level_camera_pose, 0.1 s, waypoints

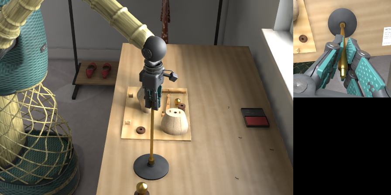R 33 887 1194, 1 100 0, -41 0 -91, 8. Base. Camera 1220, 1 58 81, 100 -1 0
R508722549501600500459500409008 B500500500

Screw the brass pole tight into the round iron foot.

R508722548501600500460500408026
